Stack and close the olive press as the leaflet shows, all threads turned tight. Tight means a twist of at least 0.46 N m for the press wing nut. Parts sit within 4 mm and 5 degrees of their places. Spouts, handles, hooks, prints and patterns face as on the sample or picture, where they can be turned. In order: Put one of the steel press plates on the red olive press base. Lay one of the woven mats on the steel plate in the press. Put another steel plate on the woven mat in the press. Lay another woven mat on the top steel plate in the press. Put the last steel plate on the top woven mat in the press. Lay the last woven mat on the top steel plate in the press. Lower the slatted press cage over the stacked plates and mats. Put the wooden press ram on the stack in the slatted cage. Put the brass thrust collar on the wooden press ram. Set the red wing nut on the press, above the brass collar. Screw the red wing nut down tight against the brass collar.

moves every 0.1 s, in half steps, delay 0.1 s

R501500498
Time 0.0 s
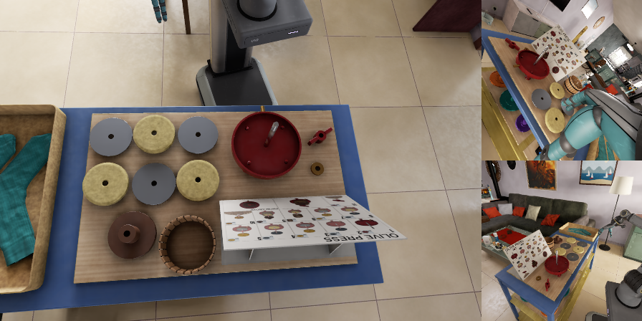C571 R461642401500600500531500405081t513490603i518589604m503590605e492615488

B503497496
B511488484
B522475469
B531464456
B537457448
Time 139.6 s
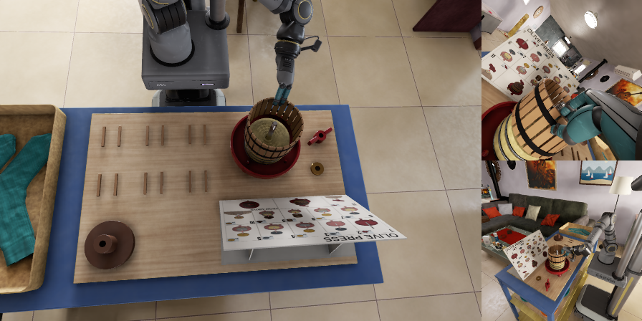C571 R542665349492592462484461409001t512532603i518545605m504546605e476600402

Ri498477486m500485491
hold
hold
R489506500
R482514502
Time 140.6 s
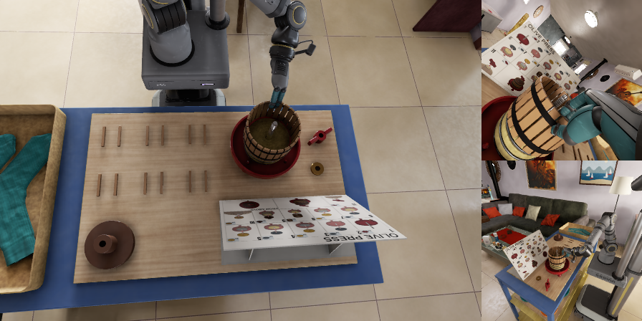C571 R539670349492592462484461409001t511532603i518544605m504547606e476600402

hold
hold
hold
R499516497
R499536497
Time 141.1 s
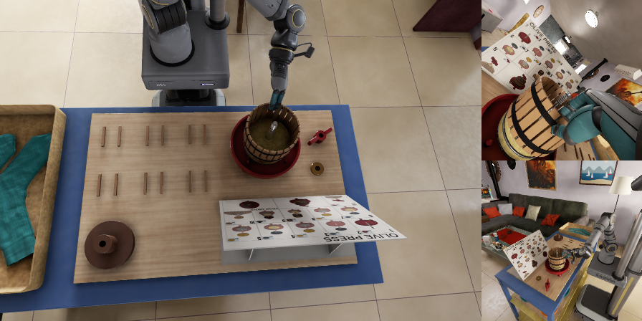C571 R539672349492592462484461409001t511532603i518544605m504547606e477600401

R499552497t507532481
R496554499
R496546499
R498534499t505525488i498482491m500487493
R498520499t501509497i499494498m500495498
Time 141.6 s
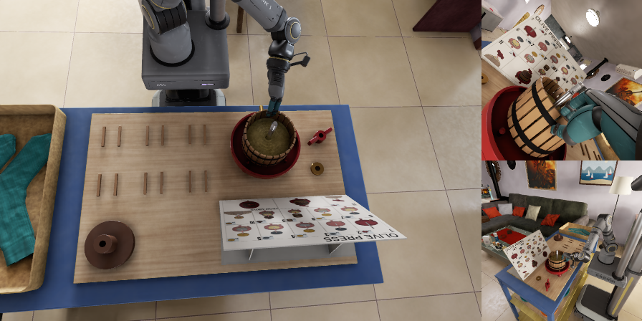C571 R539682348492592462484461409001t512532603i518544605m505546606e480603396

R498508499t500499500i500501500m499500500
Rm498501500
Rt500499499i500502499m499502499
Rt500498499i500502499m500502499
Rt500495500i500506500m500506499
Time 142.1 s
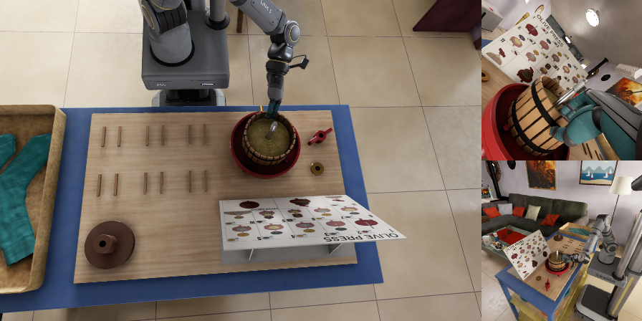C571 R539684348492592462484461409007t512529603i518547604m505549606e482604395

Rt501492501i500508501m500508500
Rt501495501m499505500
hold
R498496499
R498482499
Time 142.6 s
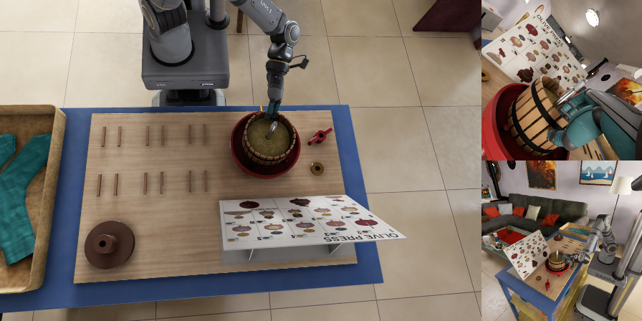C571 R539684348492592462484461409020t513523604i518555605m504556605e482604395

R498464499
R498452499
R498450499
R499464497
hold
